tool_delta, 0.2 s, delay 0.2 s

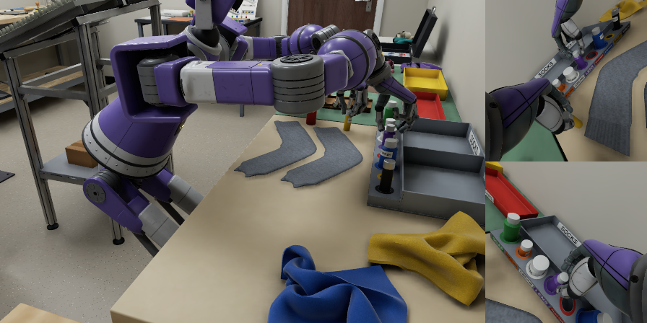R 380 367 937, 0 100 0, 100 0 -4, 32, tips 15 23 125, 23 70 125, 6 70 126, -10 41 66. L 319 391 1124, 0 100 0, -78 0 63, 12, tips 15 -32 124, 24 -58 125, 6 -60 126, -10 -40 59. Base. Camera 455, 0 45 89, 100 0 0

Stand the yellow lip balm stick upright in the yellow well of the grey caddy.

R500500468500500500499t500500500i500500500m500500500r500500499 L500500473500500500488t501489497i499504499m500506498r500499498 B500500500
